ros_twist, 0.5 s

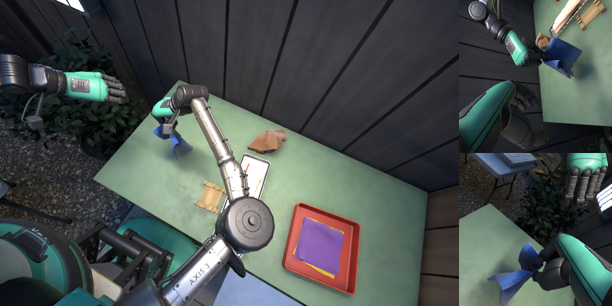R 499 18 955, -1 -1 -100, -6 100 -1, 0, tips 6 40 123, 18 48 125, 7 45 63, -10 43 56, -22 42 51. L 468 196 1029, 43 23 -87, -47 88 0, 52, tips 15 -13 125, 21 -80 125, 4 -81 125, -12 -81 122, -27 -82 109. Base. Camera 238 -305 1560, 41 15 -90, 45 -89 5

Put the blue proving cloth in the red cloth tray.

right_twist: {linear: {x: -0.002, y: -0.002, z: 0.012}, angular: {x: 0.00, y: 0.00, z: -0.01}}
right_gripper: {position: 0.000}
right_thumb: {thumb_x: 0.000, thumb_y: 0.000, thumb_z: 0.000}
right_index: {index_x: 0.000, index_y: 0.000, index_z: 0.000}
right_middle: {middle_x: 0.000, middle_y: 0.000, middle_z: 0.000}
right_ring: {ring_x: 0.000, ring_y: 0.000, ring_z: 0.000}
right_little: {little_x: 0.000, little_y: 0.000, little_z: 0.000}
left_twist: {linear: {x: 0.000, y: 0.000, z: 0.000}, angular: {x: 0.00, y: 0.00, z: 0.00}}
left_gripper: {position: 0.052}
left_thumb: {thumb_x: 0.000, thumb_y: 0.000, thumb_z: 0.000}
left_index: {index_x: 0.000, index_y: 0.000, index_z: 0.000}
left_middle: {middle_x: 0.000, middle_y: 0.000, middle_z: 0.000}
left_ring: {ring_x: 0.000, ring_y: 0.000, ring_z: 0.000}
left_little: {little_x: 0.000, little_y: 0.000, little_z: 0.000}
cmd_vel: {linear: {x: 0.000, y: 0.000}, angular: {z: 0.000}}
